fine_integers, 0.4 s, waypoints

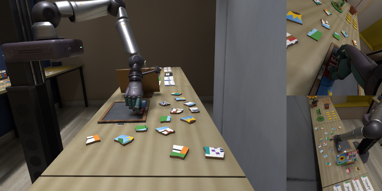R 449 -67 11, 0 0 -100, -3 -100 0, 28, tips 16 17 107, 16 76 108, 6 43 74, -10 41 64, -21 39 58. Base. Camera 580 -870 319, -13 95 -27, 99 11 -7
44867,-6677,1149,-31400,399,-43,2808,1585,1680,10671,1611,7649,10782,606,4327,7362,-988,4063,6447,-2120,3891,5777,0,0,0

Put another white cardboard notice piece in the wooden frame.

45563,2748,11962,-31091,-4525,-20,3671,1516,1036,11438,1511,8349,11482,606,4331,7437,-992,4064,6523,-2118,3889,5916,10,-4,3
